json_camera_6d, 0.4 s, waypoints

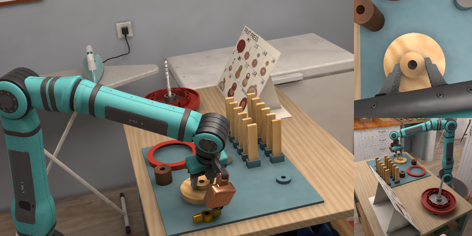R 75 188 1370, -7 67 74, 91 -26 32, 46. Base. Camera 820, -11 -90 -43
{"arm": {"position": [0.075, 0.188, 1.370], "rotation": [-0.405, -0.698, 0.590, 0.912, -0.260, 0.318], "gripper": 0.046}, "base": [0.000, 0.000, 0.000]}

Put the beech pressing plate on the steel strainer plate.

{"arm": {"position": [0.045, 0.066, 1.466], "rotation": [-0.405, -0.695, 0.594, 0.912, -0.259, 0.318], "gripper": 0.036}, "base": [0.000, 0.000, 0.000]}
